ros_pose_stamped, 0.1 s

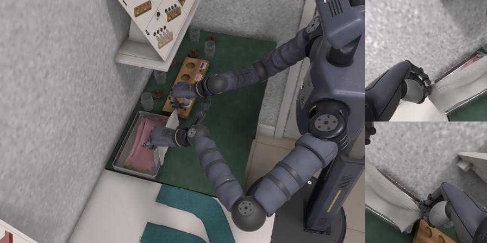R 591 -29 175, 36 -2 -93, 93 -4 36, 0, tips 15 33 123, 21 46 124, 4 44 124, -13 47 122, -28 49 109. L 614 177 201, 35 -7 -93, -92 17 -36, 0, tips 17 -41 122, 21 -57 123, 4 -48 126, -12 -47 121, -27 -89 109. Base. Camera 320 950 1372, 15 -60 -79, -98 -18 -5
right_pose: {position: {x: 0.5910, y: -0.0286, z: 0.1755}, orientation: {x: 0.712, y: 0.678, z: 0.122, w: 0.133}}
right_gripper: {position: 0.0000}
right_thumb: {thumb_x: 0.0151, thumb_y: 0.0331, thumb_z: 0.1234}
right_index: {index_x: 0.0209, index_y: 0.0458, index_z: 0.1240}
right_middle: {middle_x: 0.0040, middle_y: 0.0443, middle_z: 0.1245}
right_ring: {ring_x: -0.0126, ring_y: 0.0470, ring_z: 0.1221}
right_little: {little_x: -0.0279, little_y: 0.0490, little_z: 0.1094}
left_pose: {position: {x: 0.6143, y: 0.1771, z: 0.2010}, orientation: {x: -0.628, y: 0.757, z: -0.140, w: 0.114}}
left_gripper: {position: 0.0000}
left_thumb: {thumb_x: 0.0171, thumb_y: -0.0407, thumb_z: 0.1219}
left_index: {index_x: 0.0209, index_y: -0.0572, index_z: 0.1233}
left_middle: {middle_x: 0.0038, middle_y: -0.0475, middle_z: 0.1260}
left_ring: {ring_x: -0.0121, ring_y: -0.0474, ring_z: 0.1213}
left_little: {little_x: -0.0275, little_y: -0.0888, little_z: 0.1093}
base: {forward: 0.0000, left: 0.0000, turn_left: 0.000}

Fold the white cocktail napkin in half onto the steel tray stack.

right_pose: {position: {x: 0.6124, y: -0.0318, z: 0.1703}, orientation: {x: 0.713, y: 0.679, z: 0.121, w: 0.127}}
right_gripper: {position: 0.0002}
right_thumb: {thumb_x: 0.0164, thumb_y: 0.0406, thumb_z: 0.1216}
right_index: {index_x: 0.0205, index_y: 0.0410, index_z: 0.1223}
right_middle: {middle_x: 0.0041, middle_y: 0.0436, middle_z: 0.1241}
right_ring: {ring_x: -0.0126, ring_y: 0.0469, ring_z: 0.1221}
right_little: {little_x: -0.0277, little_y: 0.0496, little_z: 0.1094}
left_pose: {position: {x: 0.6347, y: 0.1748, z: 0.1972}, orientation: {x: -0.629, y: 0.758, z: -0.134, w: 0.111}}
left_thumb: {thumb_x: 0.0161, thumb_y: -0.0436, thumb_z: 0.1209}
left_middle: {middle_x: 0.0040, middle_y: -0.0436, middle_z: 0.1239}
left_ring: {ring_x: -0.0122, ring_y: -0.0476, ring_z: 0.1214}
left_little: {little_x: -0.0270, little_y: -0.0896, little_z: 0.1091}
